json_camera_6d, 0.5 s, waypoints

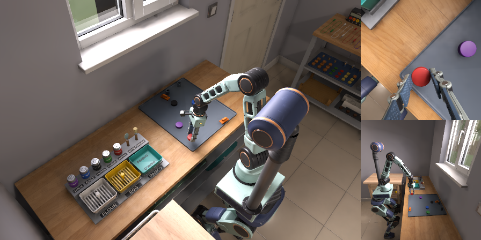R 64 85 1630, -16 67 73, -28 -74 62, 43. Base. Camera 1364, 4 -65 -76
{"arm": {"position": [0.064, 0.085, 1.630], "rotation": [-0.947, 0.100, -0.305, -0.277, -0.738, 0.616], "gripper": 0.043}, "base": [0.000, 0.000, 0.000]}

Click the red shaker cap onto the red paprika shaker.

{"arm": {"position": [-0.030, 0.060, 1.562], "rotation": [-0.955, 0.075, -0.286, -0.246, -0.741, 0.625], "gripper": 0.034}, "base": [0.000, 0.000, 0.000]}
